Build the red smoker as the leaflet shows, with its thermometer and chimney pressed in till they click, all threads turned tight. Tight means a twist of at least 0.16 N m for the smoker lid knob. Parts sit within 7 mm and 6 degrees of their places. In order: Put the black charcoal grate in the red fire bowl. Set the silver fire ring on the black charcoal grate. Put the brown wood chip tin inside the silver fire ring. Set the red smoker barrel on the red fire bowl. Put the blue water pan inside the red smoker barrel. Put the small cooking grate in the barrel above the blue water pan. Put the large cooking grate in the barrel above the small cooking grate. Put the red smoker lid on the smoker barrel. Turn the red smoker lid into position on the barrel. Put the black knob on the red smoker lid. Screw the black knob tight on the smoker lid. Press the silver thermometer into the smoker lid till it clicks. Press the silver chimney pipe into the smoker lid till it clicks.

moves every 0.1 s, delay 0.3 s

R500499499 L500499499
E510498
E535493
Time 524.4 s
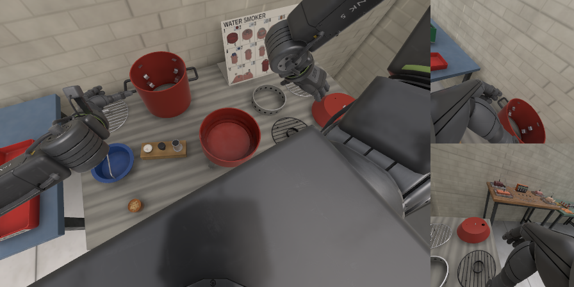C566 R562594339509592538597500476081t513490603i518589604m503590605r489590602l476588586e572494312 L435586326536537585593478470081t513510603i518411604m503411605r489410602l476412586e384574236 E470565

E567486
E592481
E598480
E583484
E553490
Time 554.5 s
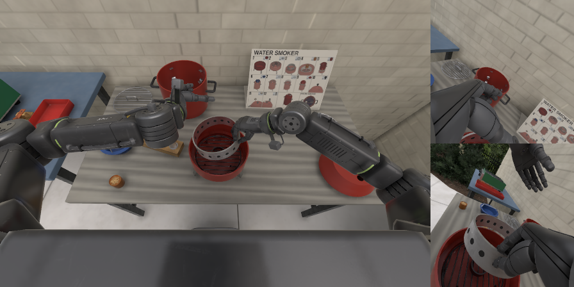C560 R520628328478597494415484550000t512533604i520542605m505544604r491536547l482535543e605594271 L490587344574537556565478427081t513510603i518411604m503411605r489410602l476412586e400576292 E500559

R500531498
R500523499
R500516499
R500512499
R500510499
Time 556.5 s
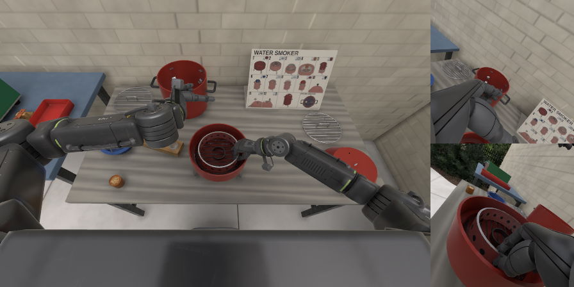C560 R522657327478597494415483550000t513533604i520542605m505543604r491536547l482535543e601602266 L490587344574537556565478427081t513510603i518411604m503411605r489410602l476412586e400576292 E500559

Rt504526488i497488495m499488493
Rt499500500i500499500m500499500
Rt500499500i499501500m500501500
Rt500500499i498502500m500502500
Rt500500499i500504501m500502500
Rt500499499i500504500m500503500
Rt500495500i500511499m500507501r500500502l500499502
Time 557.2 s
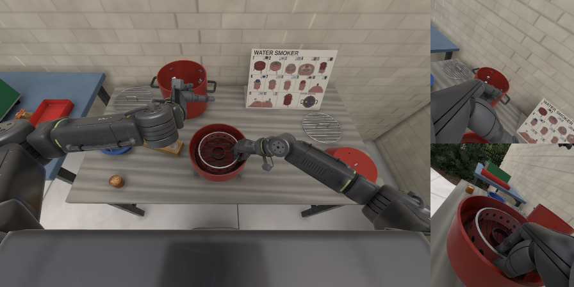C560 R522657327478597494415483550002t513529605i520542606m505544604r491536547l482535543e601602266 L490587344574537556565478427081t513510603i518411604m503411605r489410602l476412586e400576292 E500559

R501500498t500494500i501515499r500499503l501498503
Ri500509498r500498506l500498504
Rt499493501i500502500
Rr500500503
Rt499493501r500500502l501500501
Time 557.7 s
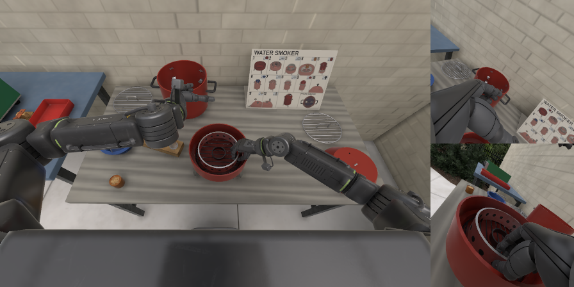C560 R522657327478597494415484550011t513529604i520554605m505551605r491535549l482534545e601602266 L490587344574537556565478427081t513510603i518411604m503411605r489410602l476412586e400576292 E500559

Rt500493501r500500502l501500501
Rt500493501l501500501
Rt500492501l500500501
Rr500500501l500500502
Rt500492501
Lr500501500
Rt500492501 Li501500500m501500500r500517501l501507503
Rt500492501 Li502500500r501544490l503531505
Lm502500500r502552464l506551488
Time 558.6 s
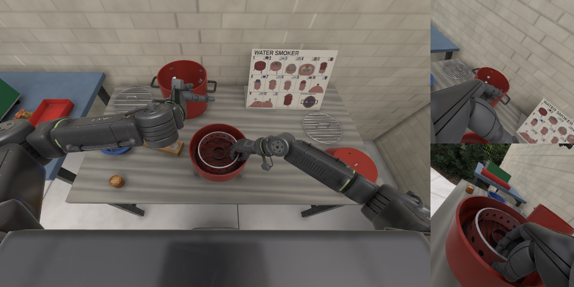C560 R522657327478597494415484550013t512527604i520553605m505552605r492534555l482533550e601602266 L490587344574537556565478427081t513510603i518411604m503411605r489410602l476412586e400576292 E500559

Rt500491501 Lr502535457l505545464
Ll504521461
Ll500502477
Ll500499495
Lr500500496l500500498
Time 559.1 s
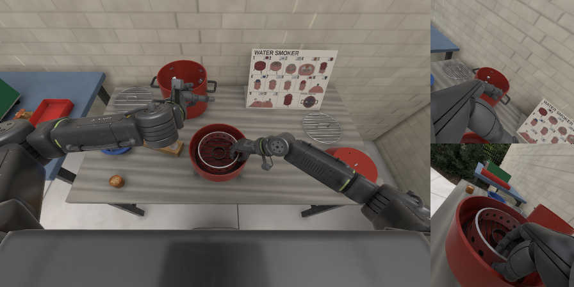C560 R522657327478597494415484550014t512526605i520553605m505552605r492534556l482533550e601602266 L490587344574537556565478427081t513510603i520411604m505411605r491466565l483468565e400576292 E500559

Rt500493500
hold
Rt500494500
hold
L502500500e501504499
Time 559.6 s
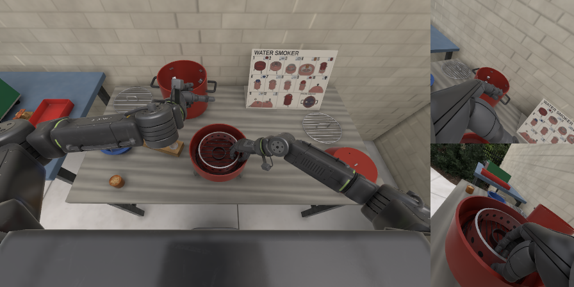C560 R522657327478597494415484550016t513524605i520553605m505552605r492534556l482533550e601602266 L490587344574537556565478427081t513511603i520411604m505411605r492467557l482467551e400576292 E500559

L502502503500500499500e502511496
Rt499494501 L502505506500500498500e504520492
L500508509500499497500e505529487
L495512512500498496500e506536481
Rt499495501 L489517515499496496500e507541475
L480524517499493497500e508546467
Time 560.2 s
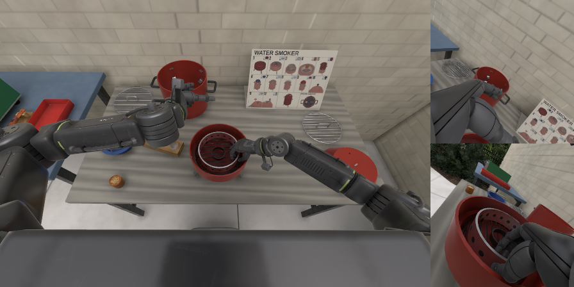C560 R522657327478597494415484550015t513525604i520553605m505552605r492534556l482533550e601602266 L490588345575537555565477427081t513511603i520411604m505411605r492467556l482467550e401579291 E500559

Rt499496501 L470533518498491498500e509548459
Rt499496500 L457544517497488500500e509549450
L442556513495486503500e509546442
Rt499496500 L428568505493483507500e509542434
Rt499496500 L416578493490482510500e510536428
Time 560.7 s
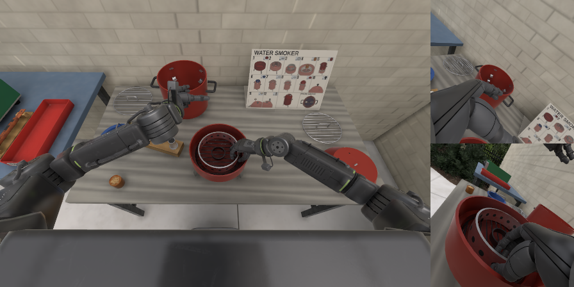C560 R522657327478597494415484550016t513524605i520553605m505552605r492534556l482533550e601602266 L484596352573534559568473432081t513511603i520411604m506411605r492467556l482467550e403596280 E500559

L406585479488481514500e510529423
L399588463486482517500e510521422
L397587449484483519500e509512423
L399580436482484520500e509504427
Rt499494501 L404570428482486520500e508498434
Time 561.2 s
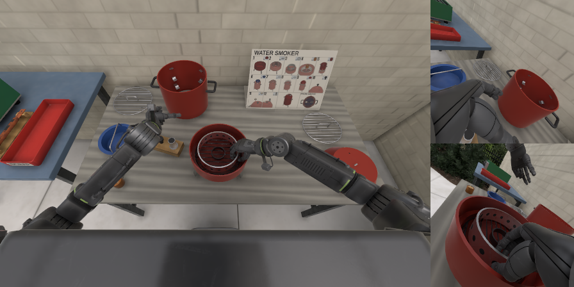C560 R522657327478597494415484550014t513526604i520553605m505552605r492534556l482533550e601602266 L454625354555547569583473451081t513511603i520411604m506411605r492467556l482467550e406612252 E500559

L414558426482488519500e508494442
L426545430484491517500e507491451
L441533439486493514500e506491462
L458521453490495510500e504493473
Rt500495500 L475512470493497507500e503496484
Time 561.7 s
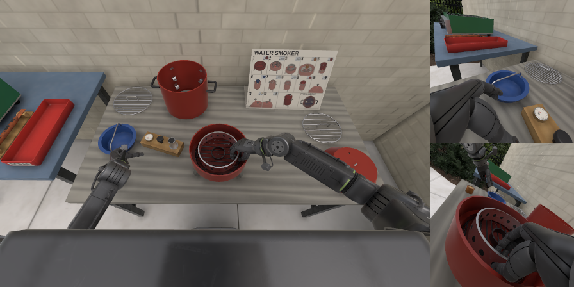C560 R522657327478597494415484550015t512526605i520553605m505552605r492534556l482533550e601602266 L408660327522576561597491476081t513511603i520411604m506411605r492467556l482467550e409613218 E500559

L489505485
hold
L500499498
hold
Rt500494501
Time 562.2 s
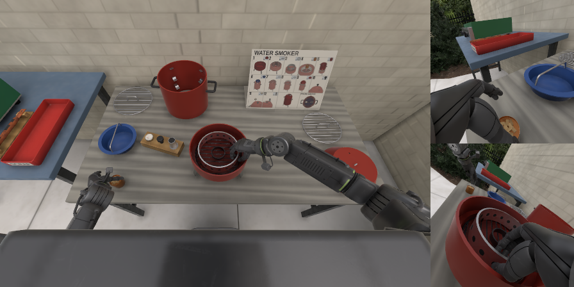C560 R522657327478597494415484550014t512526604i520553605m505552605r492534556l482533550e601602266 L393668311510585552598500482081t513511603i520411604m506411605r492467556l482467550e410611211 E500559

hold
hold
hold
L503498499
hold
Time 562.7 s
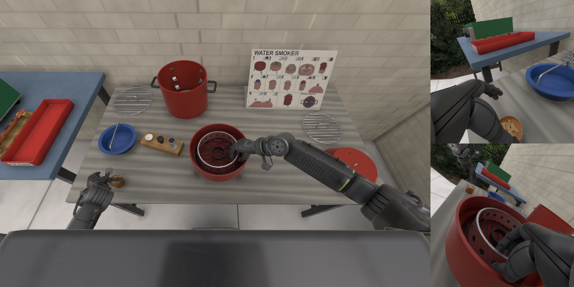C560 R522657327478597494415484550014t513526604i520553605m505552605r492534556l482533550e601602266 L393668311510585552598500482081t513511603i520411604m506411605r492467556l482467550e410611211 E500559

Rt499494501
hold
hold
hold
hold
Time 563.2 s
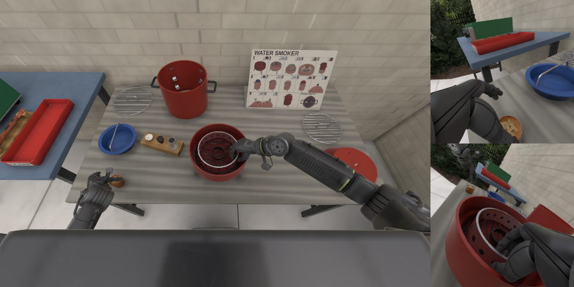C560 R522657327478597494415484550015t513526605i520553605m505552605r492534556l482533550e601602266 L393668311510585552598500482081t513511603i520411604m506411605r492467556l482467550e410611211 E500559

hold
hold
hold
hold
hold
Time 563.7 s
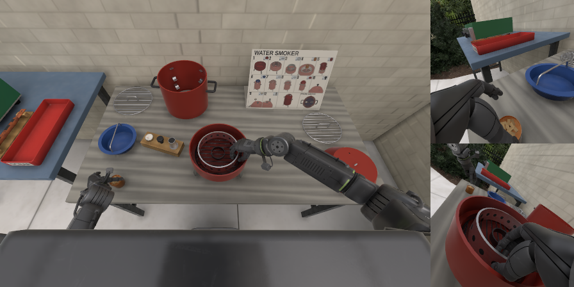C560 R522657327478597494415484550015t513525605i520553605m505552605r492534556l482533550e601602266 L393668311510585552598500482081t513511603i520411604m506411605r492467556l482467550e410611211 E500559

R505492498t499493500i500501500m500502500
R506482497t499494500i500499500m500501500
R506466498e514485503
R507456498500500501500i500499500
R518457502497503503500t500501500
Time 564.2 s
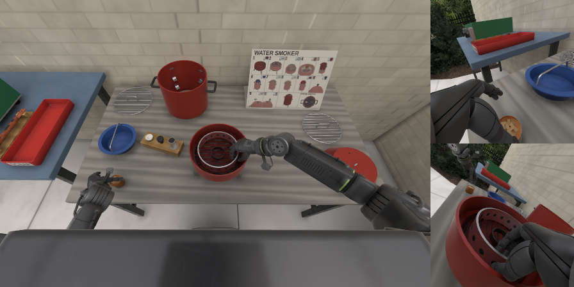C560 R522657327478597494415484550015t513525605i520553605m505553605r492534556l482533550e601602266 L393668311510585552598500482081t513511603i520411604m506411605r492467556l482467550e410611211 E500559

R533466506494507507500t501505500 L500499499
R549480510491511510500
R559490512490513512500
R564496513489514513500t500502500
R565499513489515514500
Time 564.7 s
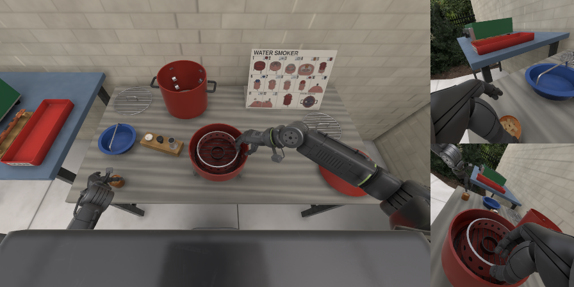C560 R528642328475597493417483553018t512522605i520552605m505553605r492534556l482533550e608594266 L393668311510585552598500482081t513511603i520411604m506411605r492467556l482467550e410611211 E500559

R563499512489515513500
R558500511490513512500
R546500509492510509500
R533500506494508507500
R519500503
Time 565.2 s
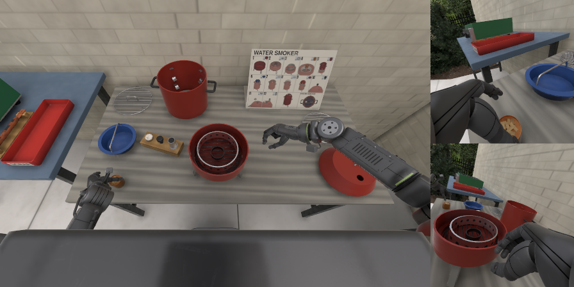C560 R553639333455588485434478572014t513526605i520552605m505553605r492534556l482533550e615589258 L393668311510585552598500482081t513511603i520411604m506411605r492467556l482467550e410611211 E500559

hold
hold
hold
hold
L500506499t500495501i500507501m500505500
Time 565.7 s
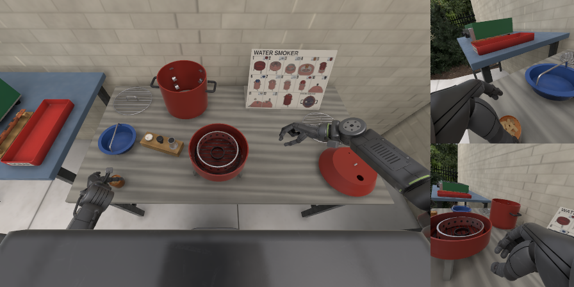C560 R566639336445582483444479580014t513526605i520552605m505553605r492534556l482533550e616588256 L393668311510585552598500482081t513511603i520411604m506411605r492467556l482467550e410611211 E500559

L501512499
L501519499t500496501m500505500
L501522499501500500500t500496501m500501500
L500522499t500489502i500504501m500504501r500499499l500500499
L500520498t500498500i500501500m500501500
L500516498t500491501i500505501m500505500r500500499
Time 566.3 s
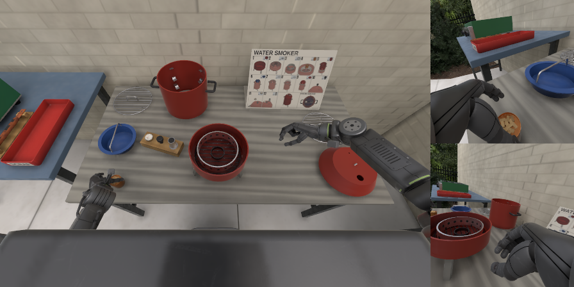C560 R566639336445582483444479580014t513526605i520552605m505553605r492534556l482533550e616588256 L393671311510585552598500482076t513506604i520418605m505415605r492467556l482467550e411612212 E500559

L500512499t500484501i500508501m500509500r500500497l501500498e503503505
L500507499t500504499i500498500m500500499r500500501l501500501e500501504
Li500495499m500497500
L499501499r500500502l500500501
Lm500498500
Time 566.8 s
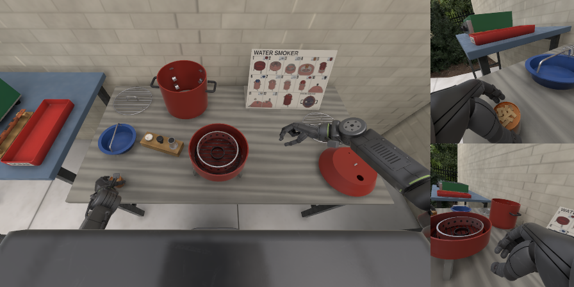C560 R566639336445582483444479580014t513526605i520552605m505553605r492534556l482533550e616588256 L393679311510585553598500482058t513494606i520424606m505422606r492466554l482467549e415615213 E500559

hold
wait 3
L498501499
hold
hold
hold
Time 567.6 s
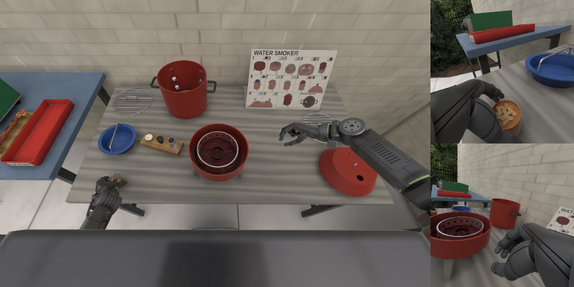C560 R566639336445582483444479580014t513526605i520552605m505553605r492534556l482533550e616588256 L393680311510585552598500482072t513503605i520419605m505418605r492466556l482467550e415615214 E500559

hold
Lt500496500i500504500m500505500
Lt500495500
Lt500495500i500504500m500505500
Lt500496500i500504500m500505500
Lt500496500i500504500m500505500
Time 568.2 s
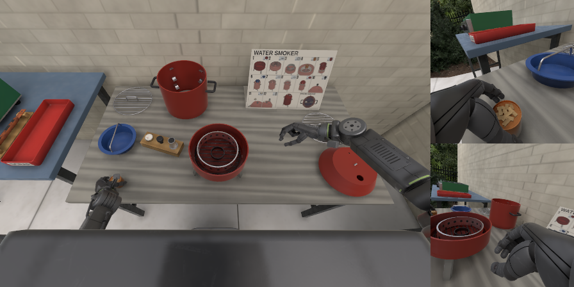C560 R566639336445582483444479580014t513526605i520552605m505553605r492534556l482533550e616588256 L393680311510585552598500482067t513501605i520421605m505421605r492466556l482467550e414615214 E500559

Lt500496500i500504500m500505500
Lt500496500i500505500m500505500
Lt500496500i500505500m500505500
Lt500496500i500505500m500505500
Lt500496500i500505500m500505500
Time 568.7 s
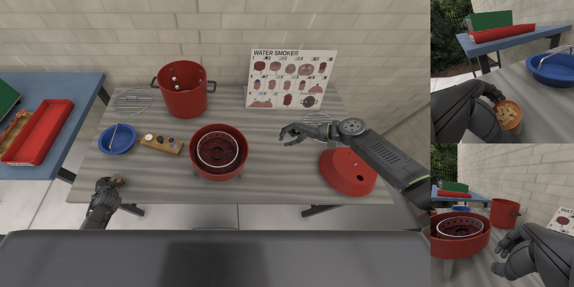C560 R566639336445582483444479580014t513526605i520552605m505553605r492534556l482533550e616588256 L393680311510585552598500482054t513494605i520427605m505429605r492466556l482467550e414615214 E500559

Lt500501500i500505500m499500500
Lt499500500i501500500m500501500
Lt500491499i500502499m500504499r500500499
Lt501481498i499506499m500508498r500500497l500500498
Lt502475496i499511499m500511497
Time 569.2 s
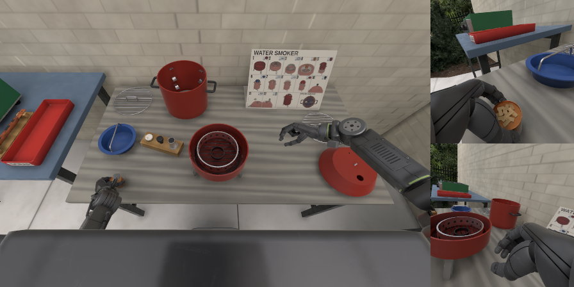C560 R566639336445582483444479580014t513526605i520552605m505553605r492534556l482533550e616588256 L393680311510585552598500482047t513493605i520434606m505433605r492466556l482467550e414615214 E500559

Lt502477496i499511499m500512497l501500498
Lt502477496i499513498m500513497r500500498l501499498
Lr500500498
Li499512498r500500498l500500498
hold
Lt501476495r500500498l500500498
hold
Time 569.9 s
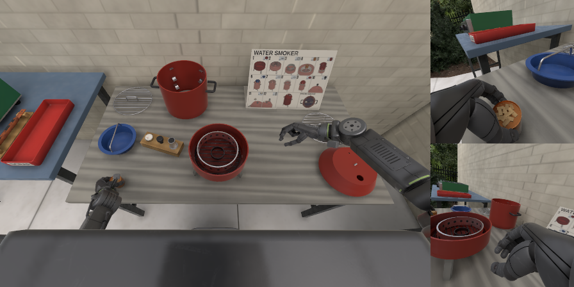C560 R566639336445582483444479580014t513526605i520552605m505553605r492534556l482533550e616588256 L393680311510585552598500482043t513490605i520434605m505434605r492466550l482467545e415615214 E500559

hold
L499493499r500499498l500499499
L500486499
L500476499
L503468501500501500500
L514462509500505500500t502476496r499499499l500499499e485490497
L527460517500510500500e483492503
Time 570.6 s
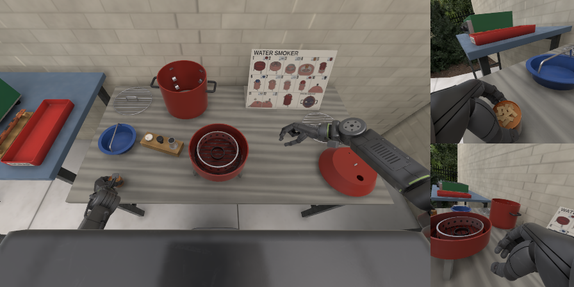C560 R566639336445582483444479580014t513526605i520552605m505553605r492534556l482533550e616588256 L393678311510585552598500482043t513490604i520434605m505434605r492465548l482466544e414614213 E500559

L539460524500514500500e484494510
L545461527500517500500e485497516
L547462528500518500500e486498521
L548462529500519500500e487500525
L549462529501519499500e488501529
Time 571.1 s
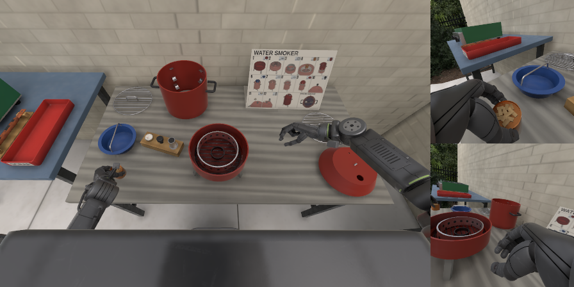C560 R566639336445582483444479580014t513526605i520552605m505553605r492534556l482533550e616589256 L402662317515585551596500471043t513490605i520434605m505434605r491464547l482465543e409611213 E500559

L550463529501519499500e490502533
L552466527500520499500
L554468525500521500500
L557471522500522500500
L559475519501523500500
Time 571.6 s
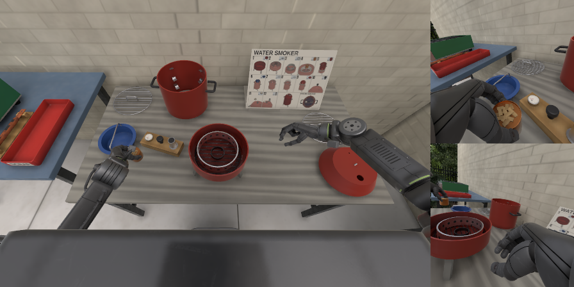C560 R566639336445582483444479580014t513526605i520552605m505553605r492534556l482533550e616588256 L425645330529585544583500445043t513490605i520434605m505434605r491464547l482465543e403611227 E500559

L562479515501523499500e506504537
L563483512500524499500t503476495r500499500
L564487510500524499500
L564491507500524499500
L564494504500524499500
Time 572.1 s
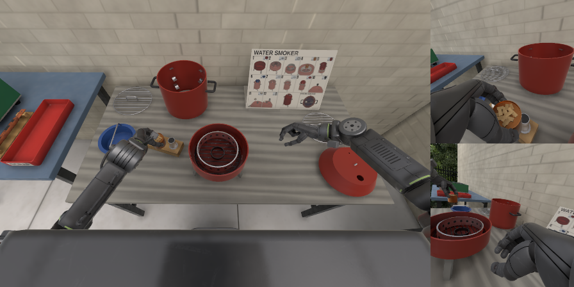C560 R566639336445582483444479580014t513526605i520552605m505553605r492534556l482533550e616588256 L448636337540585534564500423043t513490605i520434605m505434605r491464547l482465543e405613239 E500559

L564496502501524499500
L564499500501525499500
L564501498500525499500e521502530
L562503497500523500500e521501529
L558504496500521500500
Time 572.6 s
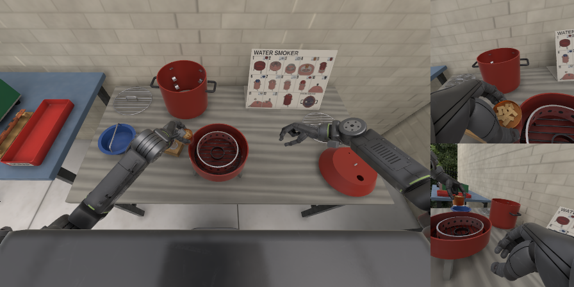C560 R566639336445582483444479580014t513526605i520552605m505553605r492534556l482533550e616588256 L475633339550585518534500406043t514490605i520434605m505434605r491464547l482465543e411616252 E500559

L547504496500517499500
L534503496500513499500
L519502497
hold
L502499499
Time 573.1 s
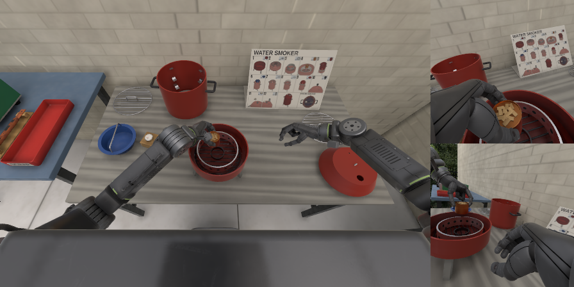C560 R566639336445582483444479580014t513526605i520552605m505553605r492534556l482533550e616588255 L499635337553585502505500400043t514490605i520434605m505434605r491464547l482465543e420617263 E500559

hold
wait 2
L498506499502501500500t500476495
L497513498504501500500
L496524498504500500500
L497532498
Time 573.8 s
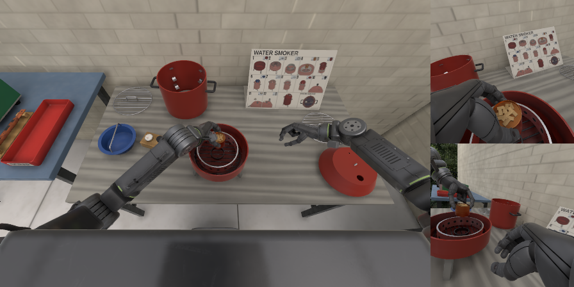C560 R566639336445582483444479580014t513526605i520552605m505553605r492534556l482533550e616588256 L503636336553585500500500400043t514490605i520434605m505434605r491464547l482465543e423617265 E500559

L498537498
L499537498
R499499499 L499530499
L499522499
L499515499
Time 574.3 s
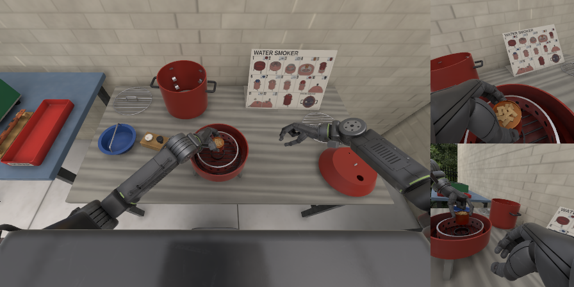C560 R566639336445582483444479580014t513526605i520552605m505553605r492534556l482533550e616588256 L502647336553585503500504400043t513490604i520434605m505434605r491464547l482465543e423619260 E500559

L499511499
L499509499
L499508499
L499505499
L499503499
